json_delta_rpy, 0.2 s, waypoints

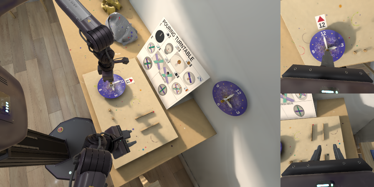R 431 -221 124, 61 1 -79, 2 -100 0, 39. L 449 101 108, 0 0 -100, -31 -95 0, 0. Base. Camera 390 -301 767, 24 36 -90, 91 -42 7

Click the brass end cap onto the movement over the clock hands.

{"right": {"position": {"x": -0.3, "y": 0.1, "z": -0.1}}, "left": {"position": {"x": -5.9, "y": 9.3, "z": 9.9}}, "base": {"forward": -0.1, "left": 0.0, "turn_left": 0.0}}
